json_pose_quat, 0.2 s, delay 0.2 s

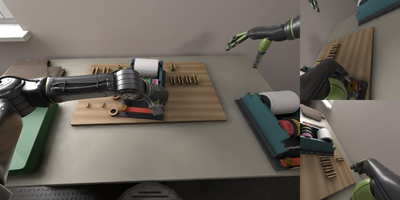R 569 -354 220, 6 19 -98, 71 68 18, 96, tips 15 -12 123, 21 106 124, 4 107 126, -12 107 121, -28 104 102. L 423 -34 78, 0 0 -100, -62 78 0, 9, tips 16 -30 124, 15 -64 126, 7 -44 71, -10 -40 63, -21 -39 56. Base. Head 0 52. Camera 98 -2 546, 62 0 -79, 0 -100 0
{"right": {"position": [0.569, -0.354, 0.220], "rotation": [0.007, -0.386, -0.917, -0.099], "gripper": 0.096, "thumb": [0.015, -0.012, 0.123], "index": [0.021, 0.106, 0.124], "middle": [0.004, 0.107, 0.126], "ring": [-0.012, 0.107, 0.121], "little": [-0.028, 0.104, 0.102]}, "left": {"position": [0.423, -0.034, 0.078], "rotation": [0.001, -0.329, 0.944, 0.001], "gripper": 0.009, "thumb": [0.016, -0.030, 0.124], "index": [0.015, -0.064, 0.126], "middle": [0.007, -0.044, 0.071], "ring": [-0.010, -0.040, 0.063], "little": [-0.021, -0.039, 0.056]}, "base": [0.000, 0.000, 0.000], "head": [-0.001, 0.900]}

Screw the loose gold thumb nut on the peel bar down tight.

{"right": {"thumb": [0.015, -0.013, 0.123], "middle": [0.004, 0.107, 0.125], "ring": [-0.012, 0.106, 0.121], "little": [-0.028, 0.105, 0.102]}, "left": {"position": [0.423, -0.034, 0.079], "rotation": [0.001, 0.002, 1.000, -0.001], "gripper": 0.000, "thumb": [0.017, -0.046, 0.120], "index": [0.018, -0.045, 0.120], "middle": [0.007, -0.044, 0.066], "ring": [-0.010, -0.040, 0.058], "little": [-0.021, -0.041, 0.053]}}
